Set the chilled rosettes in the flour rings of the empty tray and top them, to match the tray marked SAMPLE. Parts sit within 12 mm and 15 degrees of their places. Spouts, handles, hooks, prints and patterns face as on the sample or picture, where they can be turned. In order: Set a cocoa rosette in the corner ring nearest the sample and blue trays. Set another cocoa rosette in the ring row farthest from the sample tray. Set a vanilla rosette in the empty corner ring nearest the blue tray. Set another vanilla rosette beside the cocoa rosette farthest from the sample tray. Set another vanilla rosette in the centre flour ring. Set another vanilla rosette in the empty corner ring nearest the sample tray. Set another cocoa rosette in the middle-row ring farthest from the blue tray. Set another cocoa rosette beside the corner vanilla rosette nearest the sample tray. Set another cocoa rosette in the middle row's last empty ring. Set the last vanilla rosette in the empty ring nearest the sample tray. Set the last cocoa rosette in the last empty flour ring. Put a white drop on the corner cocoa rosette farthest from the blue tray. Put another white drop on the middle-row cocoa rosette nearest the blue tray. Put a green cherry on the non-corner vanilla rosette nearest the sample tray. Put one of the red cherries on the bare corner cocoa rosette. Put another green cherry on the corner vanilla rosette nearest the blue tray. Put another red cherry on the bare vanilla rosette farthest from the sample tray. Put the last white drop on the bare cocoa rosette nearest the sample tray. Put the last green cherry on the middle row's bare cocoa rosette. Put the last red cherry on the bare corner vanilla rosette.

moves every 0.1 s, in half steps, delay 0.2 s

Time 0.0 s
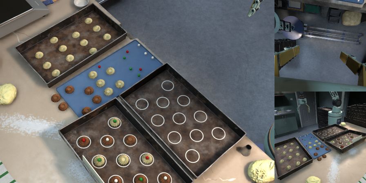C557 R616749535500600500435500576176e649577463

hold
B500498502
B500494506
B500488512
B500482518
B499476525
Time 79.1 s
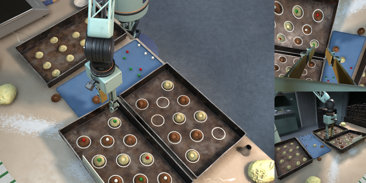C557 R466779418501600499433501574052e475616507

R395500537
R395502537
R394502539
R394506539
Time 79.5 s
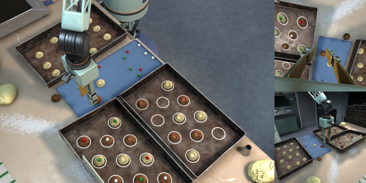C557 R446779425501600499433501574052e465614510

R394510539
R397520538
R402532535
R416544529
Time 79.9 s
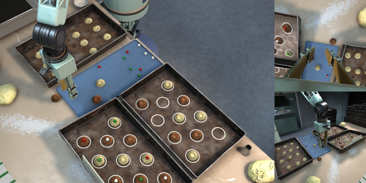C557 R422781434501600500433501574052e448614514

R435552522
R457552516
R476548510
R488538505
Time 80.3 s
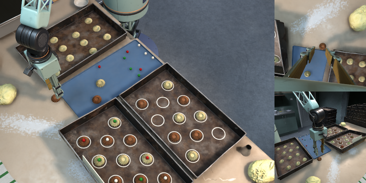C557 R408790439502600500433501574052e440619514

R496526501
R498518501
R500510500
R500506500
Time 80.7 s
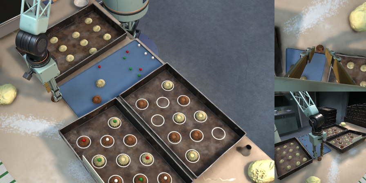C557 R406797440501600500433500574052e436624511

hold
hold
hold
R502516499
R502530499
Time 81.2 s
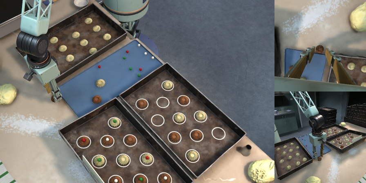C557 R406798440500600500433500574052e436625511

R502534499
R502524501
R502512501
hold
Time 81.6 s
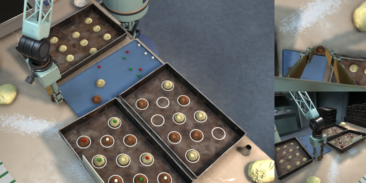C557 R406803440500600500433500574052e436628509

hold
R500500500500500500482
hold
hold
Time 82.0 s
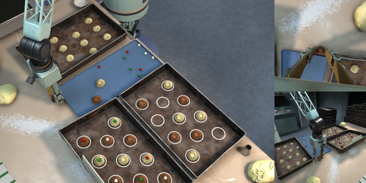C557 R406804440500600500433500574052e436628508

hold
hold
hold
hold
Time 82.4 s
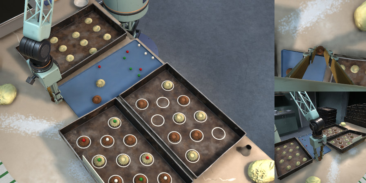C557 R406804440500600500433500574037e436628508

hold
R500484500
R502466499
R513444500
R532434499
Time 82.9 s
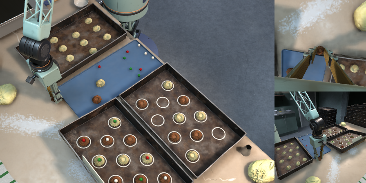C557 R406802440500600500433500574036e436628509

R561434498
R587444497
R604464496
R610476496
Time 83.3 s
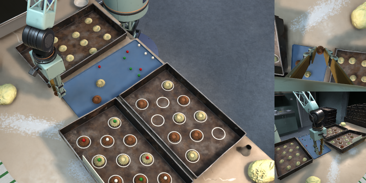C557 R415789439500600499433501574036e442618513

R614488497
R614494495
R614498497
R614500495
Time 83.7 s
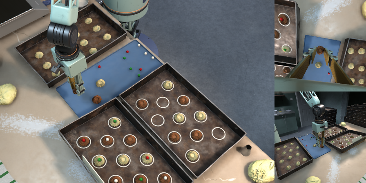C557 R441785438499600500433500574036e460611514

R614500495
R616500496
R614500497
R614500497
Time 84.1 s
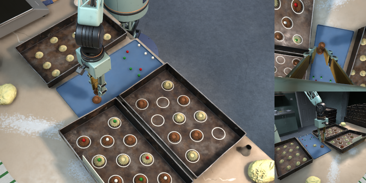C557 R465785438499600500433499574036e475609512

R614500497
R614500497
R614502497
R614504497
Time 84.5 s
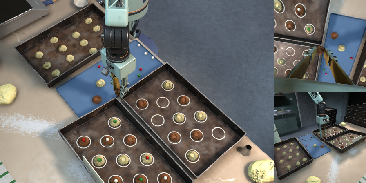C557 R485785437499600500433499574036e486609512

R614508497
R612514494
R606526495
R599536497
